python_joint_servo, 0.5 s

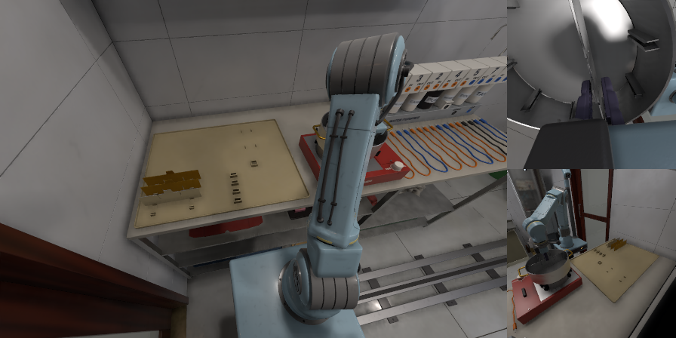R joints 12 31 -39 95 1 73 14, 463 -317 198, 0 -1 -100, -100 1 0, 14. Torso joints 465. Base. Head -12 51. Camera 15 169 648, 62 -13 -77, -21 -98 0
arm.servo_j([0.203, 0.536, -0.674, 1.652, 0.010, 1.269, 0.247])
arm.gripper.move(0.014)
torso.move(0.465)
base.move(0.000, 0.000, 0.000)
head.move(-0.208, 0.882)

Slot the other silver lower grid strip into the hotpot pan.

arm.servo_j([0.137, 0.468, -0.693, 1.633, -0.071, 1.358, 0.292])
arm.gripper.move(0.017)
